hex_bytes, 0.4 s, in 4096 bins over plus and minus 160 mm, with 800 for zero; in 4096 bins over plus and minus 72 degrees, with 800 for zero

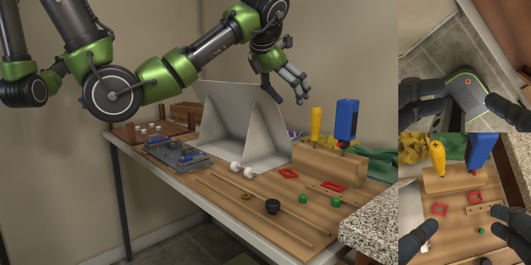R 221 113 672, 52 85 9, 44 -18 -88, 60, tips 0 -39 145, 12 38 146, -12 38 147. L -451 207 1145, 0 100 0, 99 0 -11, 40, tips 0 29 129, 12 -28 131, -12 -28 131. Base. Camera 366, -1 28 96, 100 5 0

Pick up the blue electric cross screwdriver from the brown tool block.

A3B8DA87C7CB617AC2859800800800800800800800800800800800800800800800AFC800800800800800800800800800800800800
